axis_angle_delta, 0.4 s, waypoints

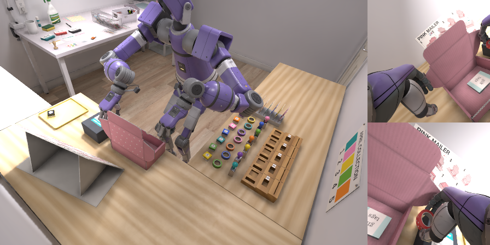R 542 -9 127, 6 0 -100, 100 1 6, 42, tips 15 18 124, 24 76 125, 6 75 125, -10 43 56. L 474 281 195, 5 -1 -100, -100 8 -5, 31, tips 15 -24 124, 24 -70 125, 7 -70 125, -10 -40 66. Base. Camera 932 670 838, -60 -41 -69, -63 77 9

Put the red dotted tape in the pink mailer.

right position: -3.4 16.1 -1.2; rotation: 0.00 -0.02 1.00 19.4; gripper: 2.7; thumb: 0.1 1.7 -0.3; index: -0.1 -1.0 -0.2; middle: -0.1 -0.8 -0.2; ring: 0.0 -0.1 0.1
left position: 0.0 0.0 0.0; gripper: 3.2; thumb: 0.1 0.1 -0.1; index: 0.0 0.0 0.0; middle: 0.1 0.0 0.0; ring: 0.0 0.0 0.0
base: 0.0 0.0 0.0
